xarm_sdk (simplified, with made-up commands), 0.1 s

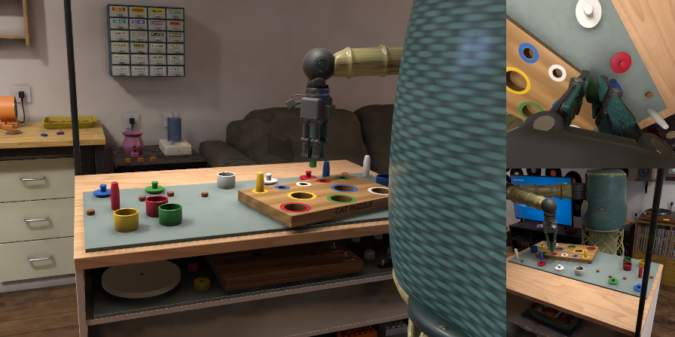R 675 -263 113, 1 0 -100, 28 -96 0, 16. Camera -240 675 380, 76 -61 -24, -62 -79 2
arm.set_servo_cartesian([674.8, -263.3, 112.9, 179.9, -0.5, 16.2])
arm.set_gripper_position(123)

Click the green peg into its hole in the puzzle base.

arm.set_servo_cartesian([646.9, -303.1, 109.4, 179.9, -0.2, 16.2])
arm.set_gripper_position(57)
